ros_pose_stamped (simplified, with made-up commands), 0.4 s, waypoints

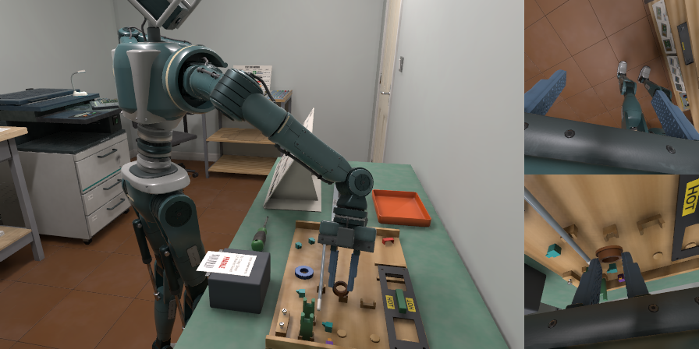R 60 -742 62, -38 -23 -89, 52 -85 0, 27. L 367 328 270, 0 0 -100, 0 -100 0, 110. Base. Camera -447 -1125 532, 58 73 -35, 78 -62 -1
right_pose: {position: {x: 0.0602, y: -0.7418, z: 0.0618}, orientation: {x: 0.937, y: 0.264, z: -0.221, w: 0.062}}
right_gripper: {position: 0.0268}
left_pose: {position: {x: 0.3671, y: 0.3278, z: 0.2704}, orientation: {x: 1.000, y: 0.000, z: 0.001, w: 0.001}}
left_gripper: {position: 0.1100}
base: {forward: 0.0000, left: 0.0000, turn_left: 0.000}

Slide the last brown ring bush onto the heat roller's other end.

right_pose: {position: {x: 0.1015, y: -0.7159, z: 0.0588}, orientation: {x: 0.972, y: 0.233, z: -0.013, w: 0.002}}
right_gripper: {position: 0.0000}
left_pose: {position: {x: 0.3672, y: 0.3276, z: 0.2704}, orientation: {x: 1.000, y: 0.000, z: 0.001, w: 0.001}}
base: {forward: 0.0001, left: 0.0001, turn_left: 0.000}
